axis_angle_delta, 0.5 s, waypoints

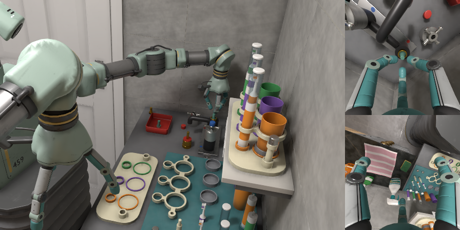R 360 -162 396, 0 0 -100, 0 100 0, 142, tips 0 -82 147, 71 41 147, -71 41 147. L 431 712 123, 0 0 -100, -99 15 -1, 24, tips 0 20 147, 18 -10 147, -17 -10 146. Base. Camera 669 -507 841, -28 80 -53, 93 37 7

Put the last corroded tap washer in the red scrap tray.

right position: 0.0 0.0 0.0; rotation: 0.30 0.87 0.38 0.1
left position: 0.0 0.0 -3.3; gripper: 1.4; thumb: 0.0 -0.5 0.0; index: -0.5 0.3 0.0; middle: 0.4 0.2 0.0
base: 0.0 0.0 0.0
